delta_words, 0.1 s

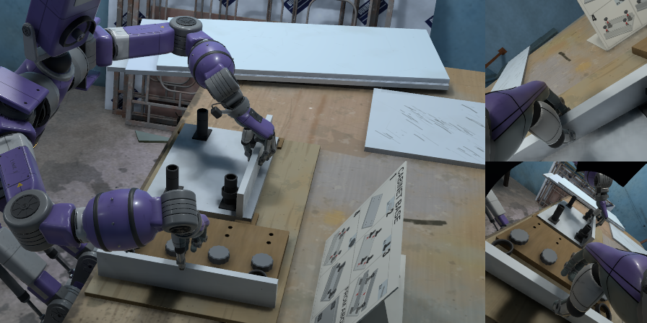R -72 1049 1236, 0 100 0, 21 0 98, 43, tips 15 17 124, 24 75 125, 6 76 125, -10 40 66. L 87 1085 1678, -1 100 -1, -99 -1 17, 11, tips 15 -32 125, 24 -57 126, 6 -59 125, -10 -43 56. Base. Camera 1941, 3 55 84, 100 -5 0

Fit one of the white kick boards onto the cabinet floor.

R down 2 close 3t500503500i500498500m500497500r500500499 L right 0 tipaway 0 close 11t504477492i497516494m499510495r500501501 B500500500
